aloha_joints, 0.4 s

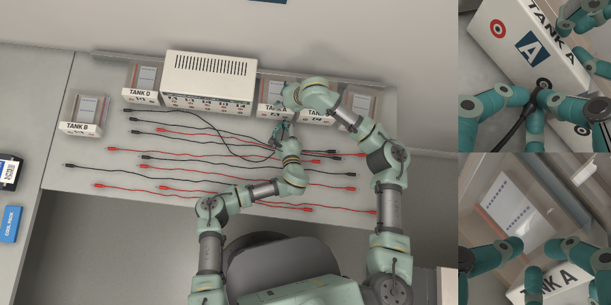R joints 77 29 -70 73 96 -92 -105, 683 -178 87, 35 16 -92, -93 15 -33, 24, tips 0 -20 146, 15 10 145, -19 10 146. L joints 58 -5 -88 84 20 -94 -82, 599 -166 43, 91 -17 -39, 33 -30 90, 8, tips 0 11 145, 13 -6 145, -9 -5 145. Torso joints 310. Base. Camera 249 121 1242, 24 -6 -97, -23 -97 0
[1.012, -0.093, -1.527, 1.466, 0.341, -1.647, -1.423, 0.06, 0.000, 0.011, 0.145, 0.013, -0.006, 0.145, -0.009, -0.005, 0.145, 1.347, 0.510, -1.226, 1.268, 1.680, -1.613, -1.836, 0.17, 0.000, -0.020, 0.146, 0.015, 0.010, 0.145, -0.019, 0.010, 0.146, 0.310, 0.000, 0.000, 0.000]

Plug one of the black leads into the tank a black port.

[1.030, -0.107, -1.533, 1.415, 0.338, -1.601, -1.433, 0.00, 0.000, 0.004, 0.142, -0.001, -0.002, 0.137, 0.006, 0.002, 0.136, 1.336, 0.508, -1.231, 1.264, 1.672, -1.609, -1.841, 0.26, 0.000, -0.021, 0.146, 0.027, 0.017, 0.150, -0.019, 0.020, 0.148, 0.310, 0.000, 0.000, 0.000]
